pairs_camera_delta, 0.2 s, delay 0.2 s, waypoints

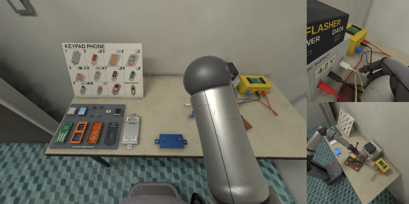R 379 -44 670, 0 13 99, 100 0 0, 60, tips 13 -10 103, 13 89 104, 6 36 62, -8 34 55. Base. Camera 587, 0 -61 -79

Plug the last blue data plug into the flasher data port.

position x=-1 y=+1 z=-1 rotation rx=+0.0 ry=-1.3 rz=-1.5 grip=-11 thumb thumb_x=+0 thumb_y=+12 thumb_z=+1 index index_x=+0 index_y=-6 index_z=+1 middle middle_x=+0 middle_y=+0 middle_z=+0 ring ring_x=+0 ring_y=+0 ring_z=+0 | base forward=+0 left=+1 turn_left=+0.0
